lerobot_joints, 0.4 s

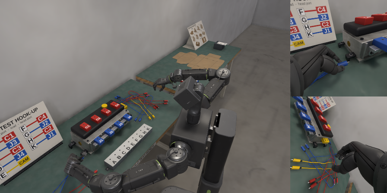R joints 56 125 -55 131 99 -29 -3, 381 -429 238, 30 -12 -95, 92 29 26, 25, tips 12 20 104, 18 58 106, 3 58 106, -10 59 102, -23 60 92. L joints 81 48 -96 66 133 -37 -12, 646 222 67, -10 -56 -82, -97 25 -5, 3, tips 14 -28 105, 13 -50 106, 5 -38 53, -9 -35 47, -18 -35 42. Torso joints 655. Base. Camera -24 873 1137, 30 -76 -58, -93 -37 1
{"right_j1.pos": 55.6, "right_j2.pos": 125.0, "right_j3.pos": -55.2, "right_j4.pos": 131.3, "right_j5.pos": 99.0, "right_j6.pos": -28.8, "right_j7.pos": -3.4, "right_grip.pos": 32, "right_thumb_x.pos": 12.2, "right_thumb_y.pos": 20.0, "right_thumb_z.pos": 104.3, "right_index_x.pos": 17.6, "right_index_y.pos": 57.9, "right_index_z.pos": 105.5, "right_middle_x.pos": 3.4, "right_middle_y.pos": 58.2, "right_middle_z.pos": 105.6, "right_ring_x.pos": -10.5, "right_ring_y.pos": 59.1, "right_ring_z.pos": 102.3, "right_little_x.pos": -23.3, "right_little_y.pos": 60.5, "right_little_z.pos": 91.7, "left_j1.pos": 80.5, "left_j2.pos": 47.6, "left_j3.pos": -96.0, "left_j4.pos": 65.6, "left_j5.pos": 132.9, "left_j6.pos": -37.0, "left_j7.pos": -11.6, "left_grip.pos": 4, "left_thumb_x.pos": 13.8, "left_thumb_y.pos": -28.1, "left_thumb_z.pos": 104.6, "left_index_x.pos": 13.1, "left_index_y.pos": -49.8, "left_index_z.pos": 105.6, "left_middle_x.pos": 5.2, "left_middle_y.pos": -37.6, "left_middle_z.pos": 52.8, "left_ring_x.pos": -8.9, "left_ring_y.pos": -35.4, "left_ring_z.pos": 47.2, "left_little_x.pos": -18.4, "left_little_y.pos": -35.1, "left_little_z.pos": 42.4, "t1.pos": 654.6, "forward.pos": 0.0, "left.pos": 0.0, "turn_left.pos": 0.0}

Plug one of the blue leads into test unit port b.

{"right_j1.pos": 55.6, "right_j2.pos": 125.1, "right_j3.pos": -55.3, "right_j4.pos": 131.3, "right_j5.pos": 99.1, "right_j6.pos": -28.8, "right_j7.pos": -3.5, "right_grip.pos": 32, "right_thumb_x.pos": 12.1, "right_thumb_y.pos": 20.3, "right_thumb_z.pos": 104.8, "right_index_x.pos": 17.6, "right_index_y.pos": 58.1, "right_index_z.pos": 105.5, "right_middle_x.pos": 3.4, "right_middle_y.pos": 58.4, "right_middle_z.pos": 105.7, "right_ring_x.pos": -10.5, "right_ring_y.pos": 58.4, "right_ring_z.pos": 102.4, "right_little_x.pos": -23.2, "right_little_y.pos": 60.3, "right_little_z.pos": 91.7, "left_j1.pos": 81.9, "left_j2.pos": 51.1, "left_j3.pos": -92.7, "left_j4.pos": 74.4, "left_j5.pos": 128.0, "left_j6.pos": -38.3, "left_j7.pos": -23.9, "left_grip.pos": 0, "left_thumb_x.pos": 14.7, "left_thumb_y.pos": -38.9, "left_thumb_z.pos": 101.4, "left_index_x.pos": 14.8, "left_index_y.pos": -38.5, "left_index_z.pos": 101.6, "left_middle_x.pos": 5.2, "left_middle_y.pos": -37.6, "left_middle_z.pos": 52.7, "left_ring_x.pos": -9.1, "left_ring_y.pos": -35.6, "left_ring_z.pos": 47.2, "left_little_x.pos": -17.9, "left_little_y.pos": -34.3, "left_little_z.pos": 42.8, "t1.pos": 654.6, "forward.pos": -0.1, "left.pos": -0.1, "turn_left.pos": 0.0}
